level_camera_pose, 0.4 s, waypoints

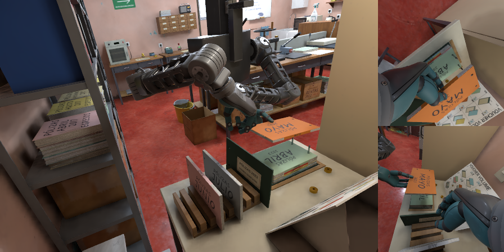R 105 300 549, -16 96 22, 98 18 -9, 15, tips 15 32 124, 24 62 125, 6 62 125, -10 40 66. L 281 406 743, 39 -10 -91, -9 -99 7, 3, tips 16 -35 124, 20 -54 125, 3 -52 125, -12 -51 120. Base. Camera 569, -6 45 89, 99 12 0
R526575387484596522598518491015t500500500i500500500m500500500r500500500 L570602436539490409491401507003t500500500i500500500m500500500r500500500 B500500500

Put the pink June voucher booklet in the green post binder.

R504585378503600508595495530015 L572610435539502408495400496000t500466483i500521489m502510495r500501499
